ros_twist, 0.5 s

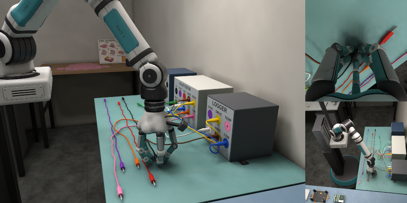R 453 -397 17, -1 -10 -99, -91 42 -4, 31, tips 0 -23 147, 23 -8 146, 14 19 146, -14 19 146, -23 -7 146. Base. Camera 217 -1003 393, 33 90 -29, 94 -35 -1

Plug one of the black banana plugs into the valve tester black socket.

twist: {linear: {x: -0.001, y: -0.009, z: 0.001}, angular: {x: 0.00, y: 0.00, z: 0.00}}
gripper: {position: 0.019}
thumb: {thumb_x: 0.000, thumb_y: 0.011, thumb_z: 0.000}
index: {index_x: -0.009, index_y: 0.002, index_z: 0.000}
middle: {middle_x: -0.005, middle_y: -0.007, middle_z: 0.000}
ring: {ring_x: 0.003, ring_y: -0.003, ring_z: -0.001}
little: {little_x: 0.004, little_y: 0.002, little_z: -0.002}
cmd_vel: {linear: {x: 0.000, y: 0.000}, angular: {z: 0.000}}
